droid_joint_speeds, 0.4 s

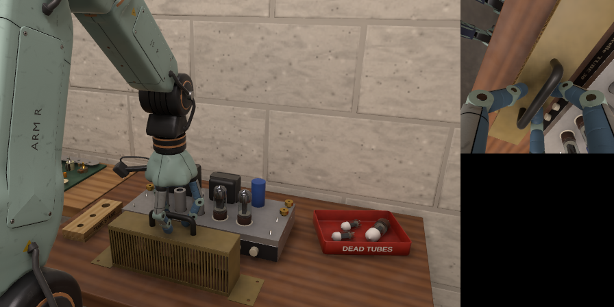R joints -4 4 122 -1 45 3, 361 25 1000, 1 0 -100, 100 1 1, 29, tips 0 -22 147, 20 12 146, -19 10 147. Torso joints 264. Base. Camera -232 -325 1408, 87 34 -37, 37 -93 0

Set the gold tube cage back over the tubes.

[0.00, 0.00, 0.00, 0.00, 0.00, 0.00, 0.91, 0.000, 0.016, 0.001, -0.012, -0.006, 0.000, 0.014, -0.008, 0.000, 0.000, 0.000, 0.000, 0.000]
